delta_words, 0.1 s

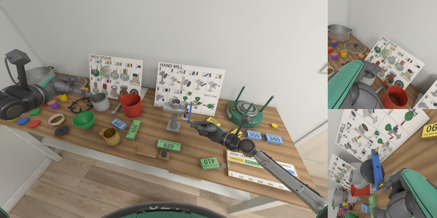R 136 470 356, -97 1 25, 22 54 81, 21, tips 15 24 124, 14 75 126, 7 44 75, -10 40 66, -21 39 60. L -303 281 386, 58 57 58, 71 1 -71, 96, tips 15 12 123, 21 -106 124, 4 -106 125, -13 -107 122, -28 -104 102. Base. Head 0 46. Camera 647, 0 72 70, 100 0 0

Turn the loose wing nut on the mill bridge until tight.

R right 1 up 14 away 6 tipaway 2 close 16t500500500i504481496m500500500r500500500l500499500 L near 1 tipaway 0 B500500500
